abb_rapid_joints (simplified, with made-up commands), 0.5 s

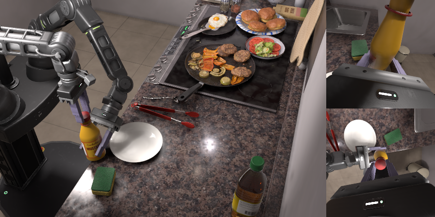R joints 4 9 20 96 -24 78 -162, 484 -189 220, 8 0 -100, 5 -100 0, 36. L joints -30 51 -14 94 72 54 47, 496 -206 62, -10 -87 -49, -99 15 -8, 59. Torso joints 572. Camera 1041 -872 1065, -27 66 -70, 93 37 -1
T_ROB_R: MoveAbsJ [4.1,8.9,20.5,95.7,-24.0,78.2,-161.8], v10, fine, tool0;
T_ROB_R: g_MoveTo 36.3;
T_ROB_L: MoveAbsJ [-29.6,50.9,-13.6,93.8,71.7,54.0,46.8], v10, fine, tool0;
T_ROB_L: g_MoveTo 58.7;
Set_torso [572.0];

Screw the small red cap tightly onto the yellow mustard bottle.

T_ROB_R: MoveAbsJ [4.5,9.1,20.1,97.5,-24.3,76.1,-161.7], v30, fine, tool0;
T_ROB_R: g_MoveTo 26.4;
T_ROB_L: g_MoveTo 53.8;
